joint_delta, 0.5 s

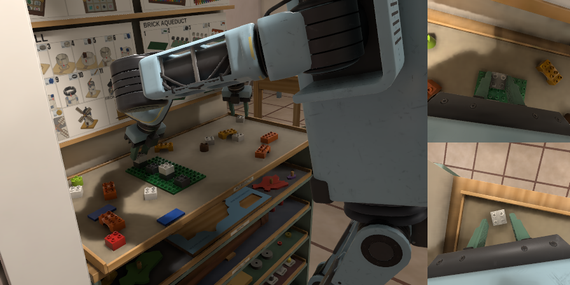R joints 73 48 -78 75 -125 82 -72, 529 -439 852, 7 -33 -94, -97 -23 1, 47. L joints 88 17 -105 72 53 -50 63, 614 72 861, 50 -10 -86, -20 -98 0, 31. Torso joints 500. Base. Camera -129 801 1305, 50 -78 -38, -85 -52 -5

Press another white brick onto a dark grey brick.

R487491497468495473494500 L502499496500502501503469 B500500500
